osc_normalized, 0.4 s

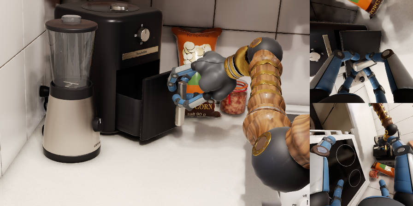R 467 -365 251, 43 72 -54, 90 -33 29, 195, tips 0 -110 179, 109 0 179, 0 109 179, -109 0 179. L 892 2 149, 83 12 -54, -27 -76 -59, 36, tips 0 31 178, 25 5 175, -5 -25 174, -25 -5 175. Camera -40 958 599, 69 -64 -35, -67 -74 5

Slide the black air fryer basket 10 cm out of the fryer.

[0.000, 0.000, 0.000, 0.000, 0.000, 0.000, -1.00, 0.000, 0.000, 0.000, 0.000, 0.000, 0.000, 0.000, 0.000, 0.000, 0.000, 0.000, 0.000, -0.080, -0.007, 0.005, 0.000, 0.000, 0.000, 0.06, 0.000, 0.172, 0.012, 0.209, -0.025, 0.028, 0.026, -0.190, 0.027, -0.185, 0.024, 0.027]
